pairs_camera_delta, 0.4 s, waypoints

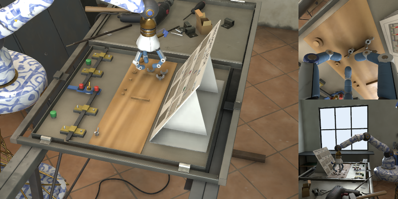R -6 -130 1957, -1 79 61, 22 60 -77, 36, tips 0 -26 133, 22 13 132, -22 12 132. Base. Camera 2024, 1 -80 -61

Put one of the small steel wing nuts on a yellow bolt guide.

position x=+1 y=+5 z=+4 rotation rx=+0.0 ry=+0.5 rz=+0.3 grip=-18 thumb thumb_x=+0 thumb_y=+11 thumb_z=+0 index index_x=-9 index_y=-5 index_z=+1 middle middle_x=+9 middle_y=-5 middle_z=+1
